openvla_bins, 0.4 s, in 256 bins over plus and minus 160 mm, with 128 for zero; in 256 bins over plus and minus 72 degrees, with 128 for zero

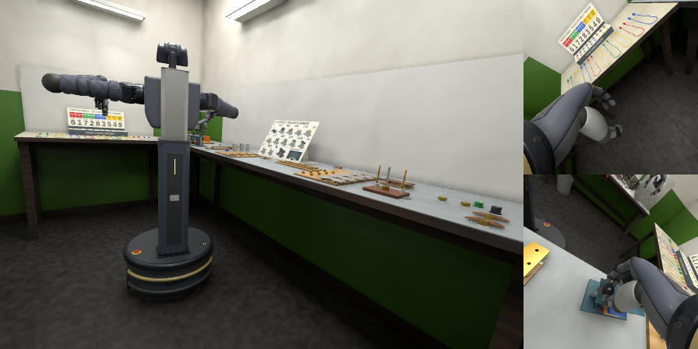R -511 -345 2032, -9 98 19, -82 4 -57, 19, tips 14 30 124, 24 63 125, 7 63 125, -10 40 64, -21 40 57. L -1058 -410 1623, -8 98 19, 54 20 -82, 42, tips 15 -18 125, 24 -75 125, 6 -76 125, -10 -40 66, -21 -39 59. Base. Camera 1025, 8 -98 -19

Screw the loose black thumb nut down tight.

128 128 129 122 203 144 9 130 132 127 128 126 128 128 126 128 128 128 125 128 129 126 128 128 128 128 128 128 112 128 128 128 128 128 128 128 128 128 128 128 128 128 128 128 128 128 128
